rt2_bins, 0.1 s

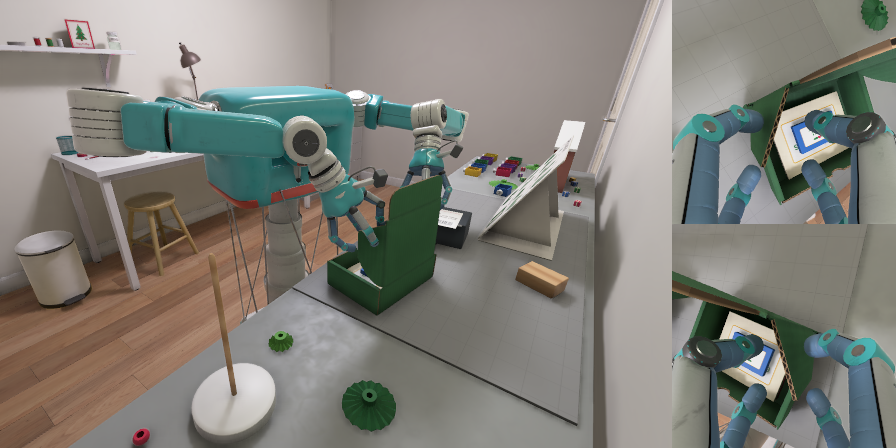R 521 -144 177, 29 46 -84, -31 -79 -53, 52, tips 0 -30 123, 29 0 123, 0 36 122, -29 0 123. L 507 61 181, 36 -40 -85, 43 -74 52, 53, tips 0 30 123, 30 0 123, 0 -36 122, -30 0 123. Base. Camera 901 -561 464, -67 60 -43, 66 75 2

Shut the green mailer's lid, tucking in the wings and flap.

0 125 125 136 126 126 133 159 128 128 128 128 128 128 128 127 128 129 128 128 125 131 136 130 126 123 158 128 128 128 128 128 128 128 130 128 128 128 128 128 128 128
